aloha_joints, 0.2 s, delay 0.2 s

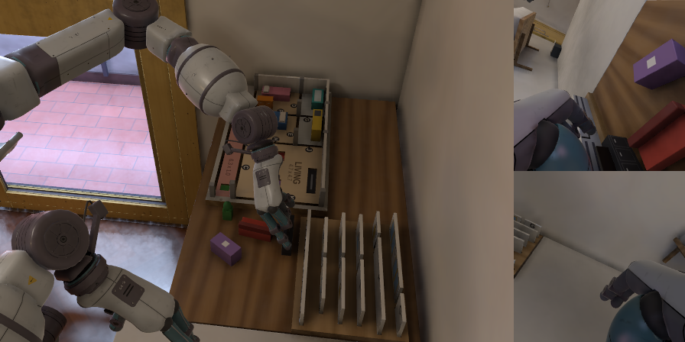R joints 124 43 -76 127 62 -98 81, 651 -74 250, 0 -1 -100, 100 -5 1, 119, tips 21 -14 152, 30 130 154, 6 130 155. L joints 129 76 -110 105 107 -32 -70, 745 394 57, 49 11 -86, -22 98 0, 77, tips 21 8 153, 21 -124 154, 9 -55 92. Torso joints 355. Base. Camera 947 -425 1042, -23 68 -70, 95 33 0
[2.257, 1.319, -1.928, 1.836, 1.866, -0.562, -1.223, 0.65, 0.021, 0.008, 0.153, 0.021, -0.124, 0.154, 0.009, -0.055, 0.092, 2.158, 0.756, -1.320, 2.214, 1.084, -1.711, 1.412, 1.00, 0.021, -0.014, 0.152, 0.030, 0.130, 0.154, 0.006, 0.130, 0.155, 0.355, 0.000, 0.000, 0.000]

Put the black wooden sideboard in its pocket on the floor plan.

[2.230, 1.313, -1.923, 1.823, 1.886, -0.547, -1.261, 0.64, 0.022, 0.007, 0.153, 0.021, -0.124, 0.155, 0.009, -0.055, 0.092, 2.157, 0.756, -1.320, 2.214, 1.084, -1.710, 1.412, 1.00, 0.021, -0.014, 0.152, 0.030, 0.130, 0.154, 0.006, 0.130, 0.155, 0.355, 0.000, 0.000, 0.000]
